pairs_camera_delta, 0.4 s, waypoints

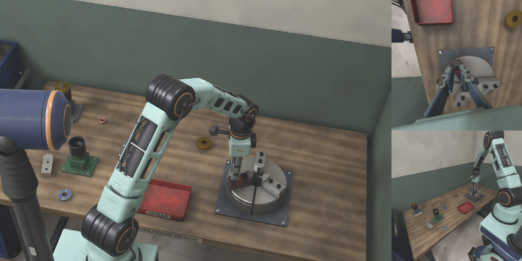R 128 131 1887, -3 69 72, -1 -72 69, 18. Base. Camera 1592, 3 -69 -72

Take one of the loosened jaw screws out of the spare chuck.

position x=+0 y=+12 z=+11 rotation rx=+0.0 ry=-0.1 rz=+0.0 grip=-1 | base forward=+0 left=+0 turn_left=+0.0
